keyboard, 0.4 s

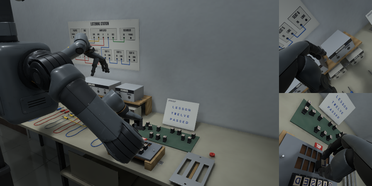R -34 500 869, 10 97 -22, 77 6 63, 6, tips 17 30 124, 25 62 125, 6 44 68, -13 41 61. L -248 261 1218, 0 100 0, -61 0 -79, 96, tips 17 13 122, 29 -106 123, 6 -107 125, -18 -107 121. Base. Camera 607, 0 31 95, 100 1 0

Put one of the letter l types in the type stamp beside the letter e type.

R> f7 l1 x6
